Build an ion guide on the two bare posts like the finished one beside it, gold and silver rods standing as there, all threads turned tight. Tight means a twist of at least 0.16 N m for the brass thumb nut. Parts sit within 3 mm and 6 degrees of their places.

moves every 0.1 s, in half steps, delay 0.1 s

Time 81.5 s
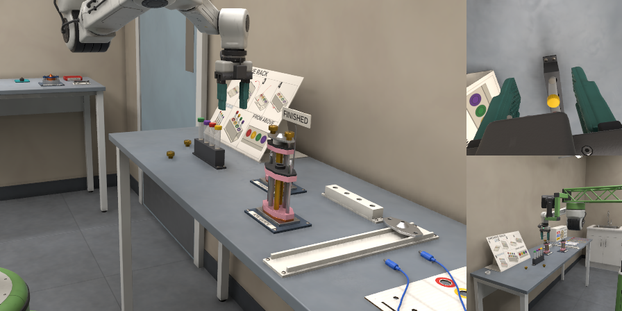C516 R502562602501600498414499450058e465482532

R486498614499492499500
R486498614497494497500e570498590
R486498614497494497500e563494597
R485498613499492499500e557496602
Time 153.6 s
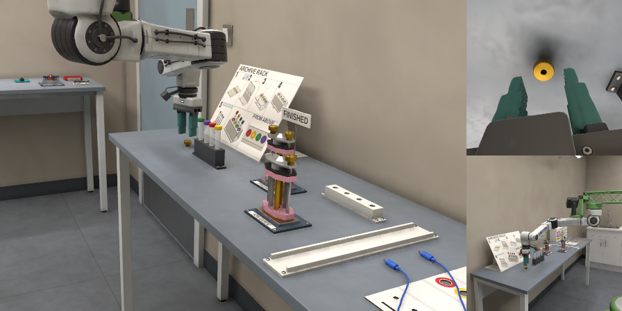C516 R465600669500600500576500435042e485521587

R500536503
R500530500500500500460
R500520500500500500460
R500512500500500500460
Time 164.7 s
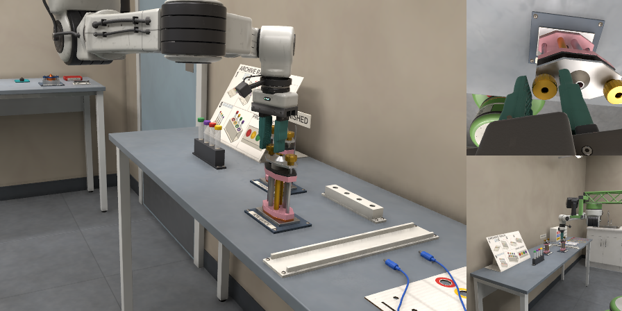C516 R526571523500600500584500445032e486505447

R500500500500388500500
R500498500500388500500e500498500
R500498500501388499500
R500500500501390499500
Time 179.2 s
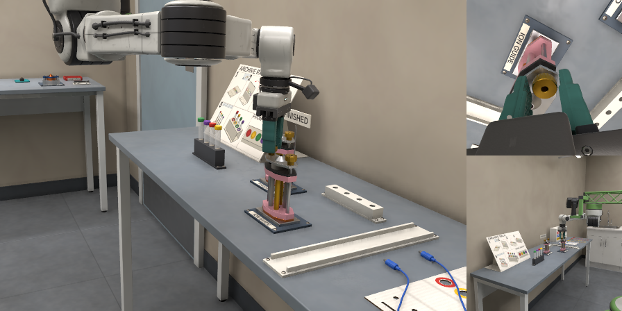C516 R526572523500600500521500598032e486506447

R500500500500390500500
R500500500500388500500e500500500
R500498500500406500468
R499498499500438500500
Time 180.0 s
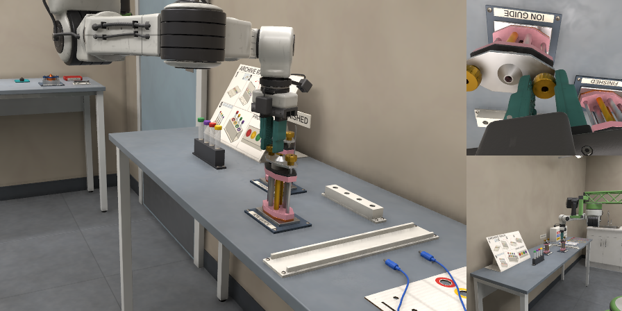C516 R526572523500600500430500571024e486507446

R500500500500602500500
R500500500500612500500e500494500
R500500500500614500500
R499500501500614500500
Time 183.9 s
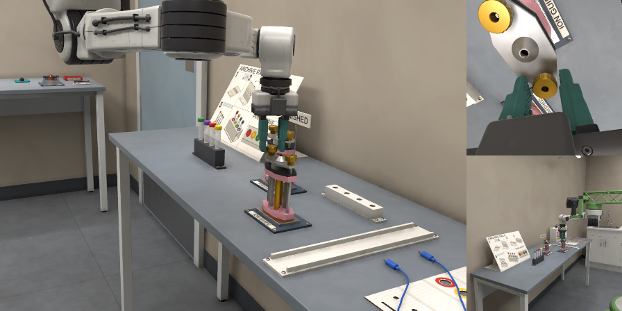C516 R526572523500600500403500474033e486504447

R499500501500394500500e500500500
R500498500500390500500
R500498500500388500500e500498500
R500500500500388500500
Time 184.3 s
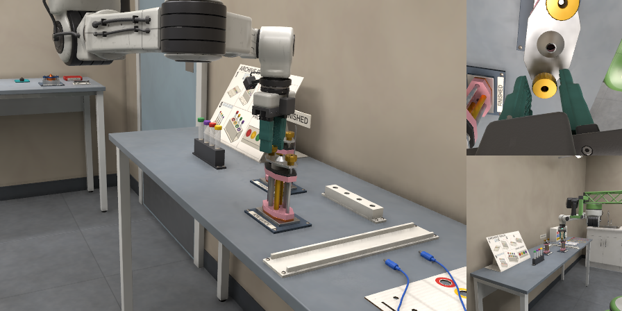C516 R526572523500600500450500413033e486504447

R500500500500388500500
R500500500500388500500e500498500
R500498500500390500500
R499498499499390499500
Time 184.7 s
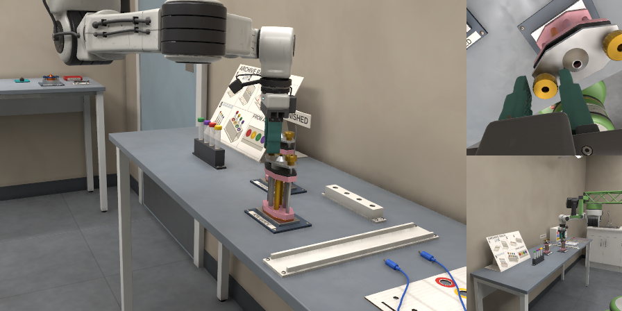C516 R526572523500600500528500404033e486504447

R500500500500388500500e500500500
R500500500500388500500
R500500500500388500500
R500500500500388500500e498502496
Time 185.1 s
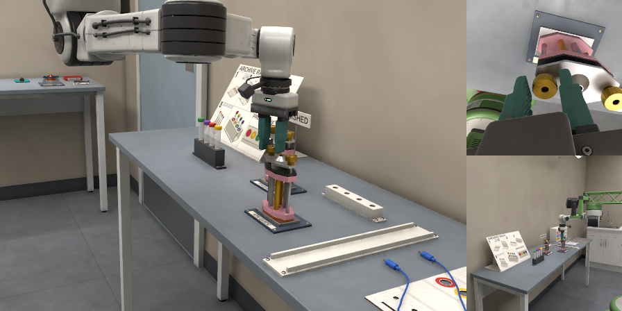C516 R526572523500600500589500454033e486505447

R500500500500388500500
R500500500500390500500
R500500500500390500500e500500500
R500498500501388499500
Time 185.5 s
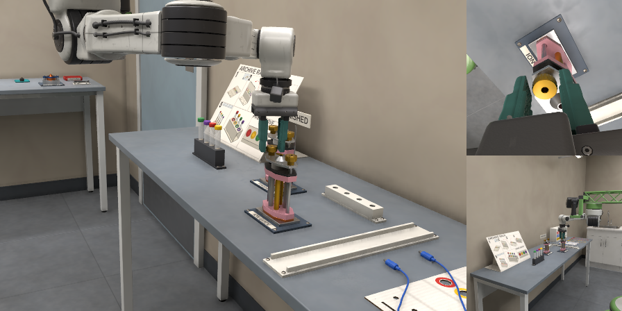C516 R526572523500600500594500533033e487506447

R500498500501388499500
R500500500499388499500e501500501
R500500500499388499500
R499500501500388500500
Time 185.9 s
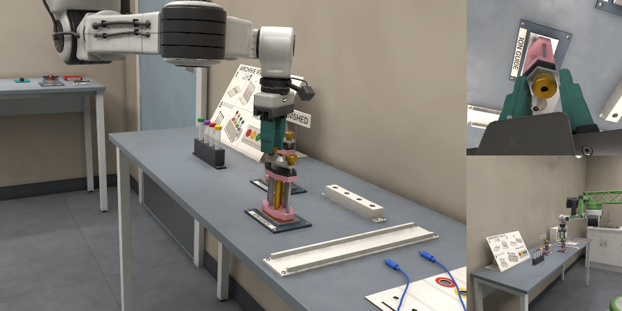C516 R526572523500600500541500591033e487506447

R497500500500390500500e499500499
R500500500500390500500
R500498500500388500500
R500498500500394500468e499496499
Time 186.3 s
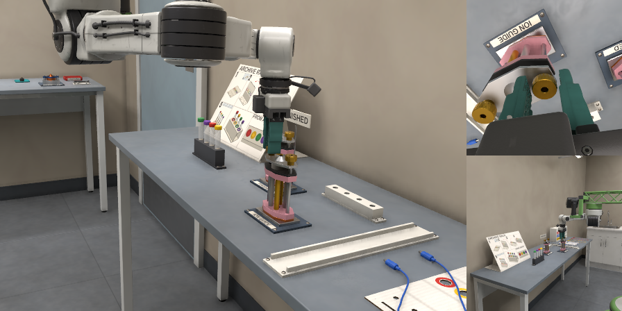C516 R526572523500600500462500593033e486507446

R499500499500422500500
R500500500500454500500
R500498500500480500500
R500498500500502500500
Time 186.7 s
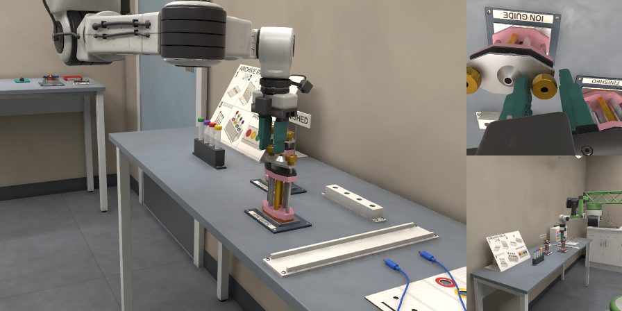C516 R526572523500600500429500571027e486506447

R500500500500544500500
R500500500500584500500
R500500500500604500500e500496500
R500500500500606500500
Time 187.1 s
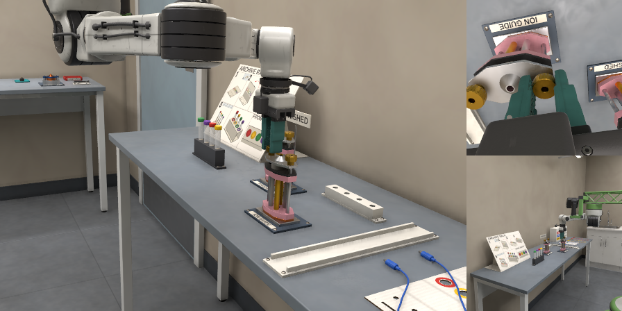C516 R526572523500600500472500596024e486506446

R500500500500608500500
R500500500500608500500e500498500
R500500500500608500500
R500500500500608500500
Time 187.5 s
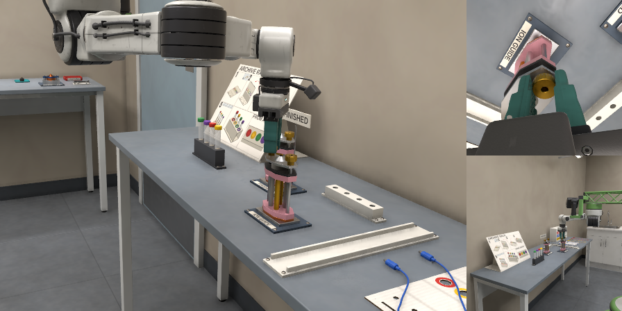C516 R526572523500600500547500588024e486506447

R500500500500608500500e500498500
R500500500500608500500
R500500500500608500500
R500500500500606500500e500496500
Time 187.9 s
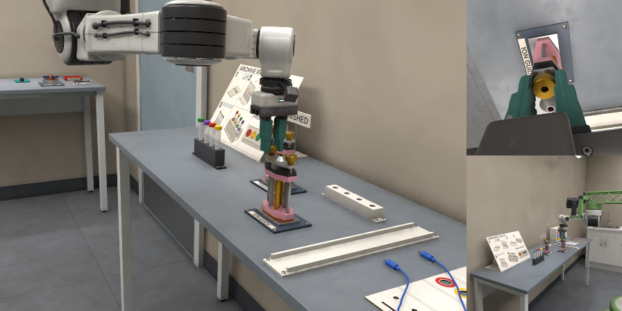C516 R526572523500600500596500529024e487506447

R500500500500606500500
R500500500500608500500
R500500500500608500500e500500500
R500500500500608500500
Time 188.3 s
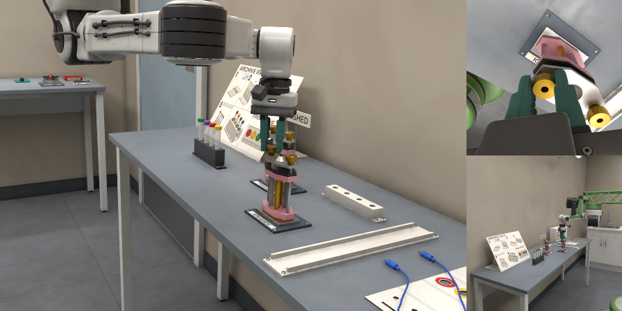C516 R526572523500600500588500453024e487506447

R500500500500608500500e499492499
R500498500500608500500
R500498500500608500500
R500498500500608500500
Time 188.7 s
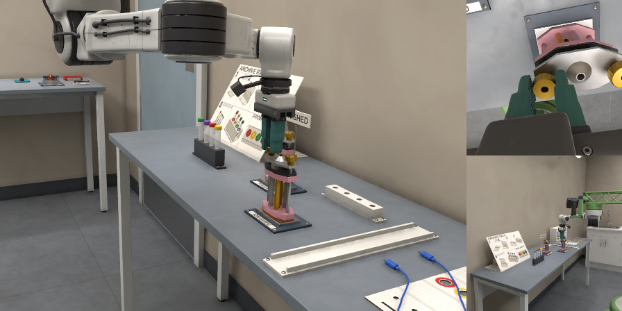C516 R526572523500600500529500404024e487505447

R500498500500608500500e500496500
R500498500500604500500
R500498500500588500500
R500498500500570500500
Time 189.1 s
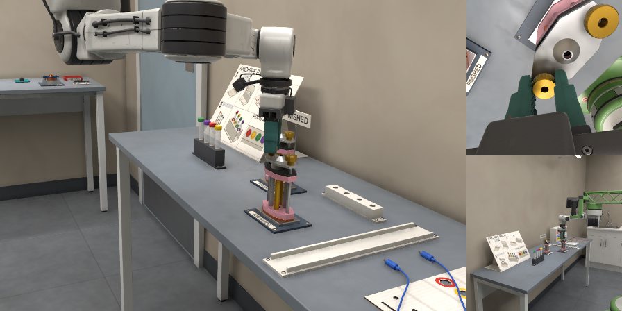C516 R526572523500600500459500409024e487505447

R500498500500552500500e499492499
R500498500500540500500
R499498501500530500500
R499498501500522500500
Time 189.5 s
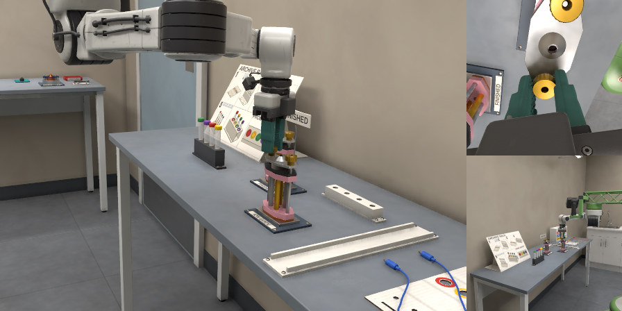C516 R526572523500600500433500426024e487504447

R500498500500512500500
hold
hold
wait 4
R500498500500532500500
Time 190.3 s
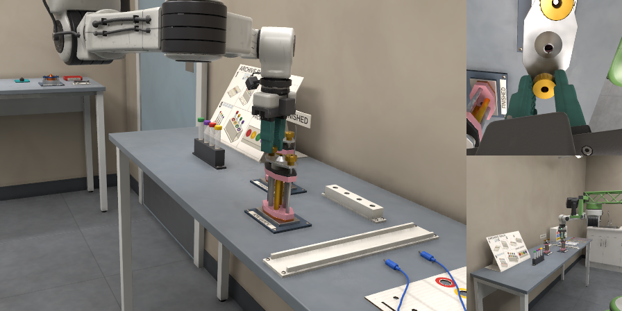C516 R526572523500600500429500429024e487504447

R500498500500556500500
R500498500500544500500
hold
hold
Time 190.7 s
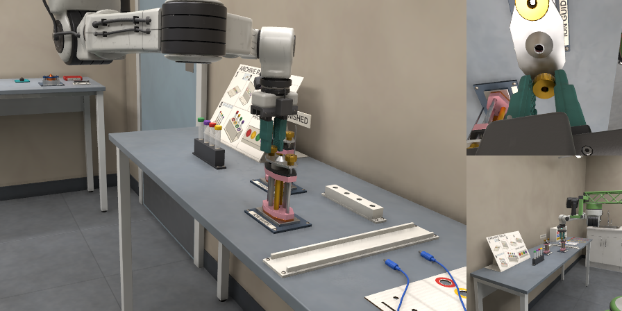C516 R526572523500600500413500450024e487505447

hold
R500498500500502500513
hold
hold
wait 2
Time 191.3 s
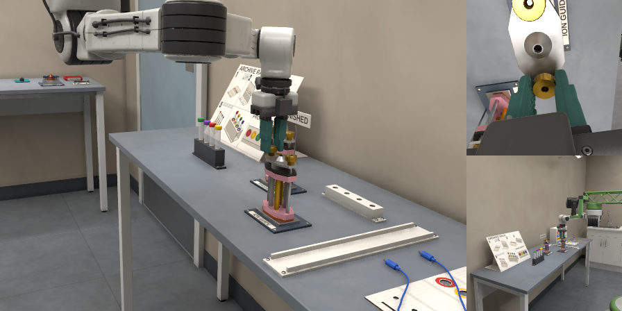C516 R526572523500600500413500451033e487505447

hold
hold
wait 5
R499478501
R500454497
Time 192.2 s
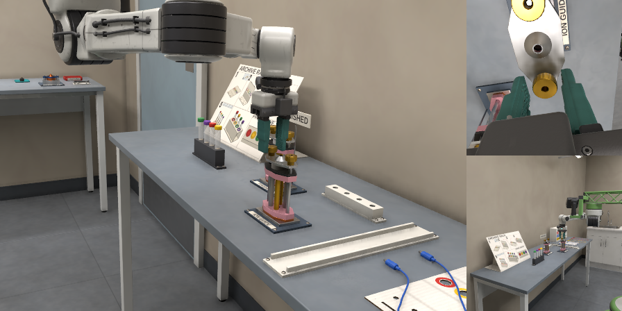C516 R526572523499600500413500451037e486504447

R499432480e478454488
R501426460500500500534e462450477
R502440432e446468465
R504464412500500500500e434486457
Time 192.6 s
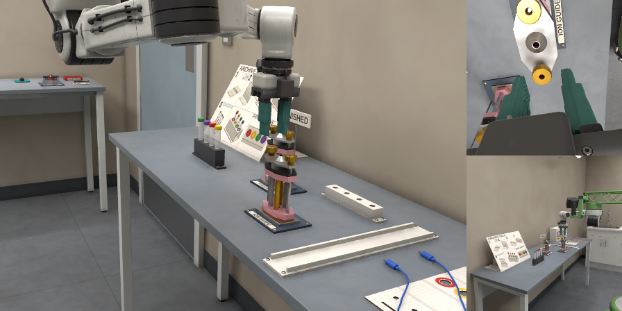C516 R526558517500600500413500451037e479495442

R503476401e428492457
R503478401
R503480404
R502482413
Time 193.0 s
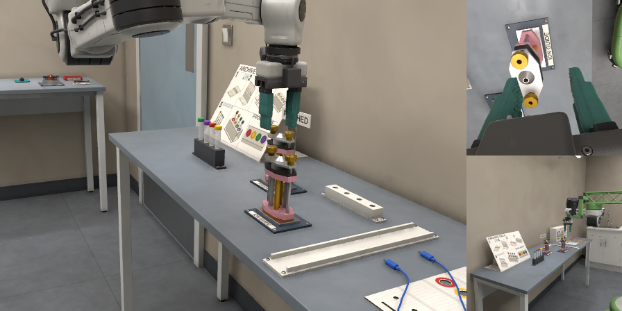C516 R527553497500600500413500451062e465495434

R502486432
R502490450
R501492469
R500494482
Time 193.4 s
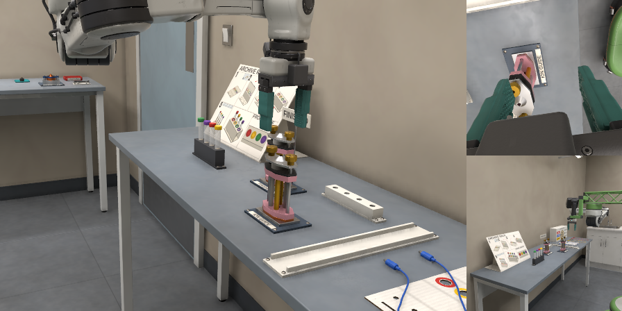C516 R527550484500600500413500451071e458495431

hold
hold
R500500500
hold
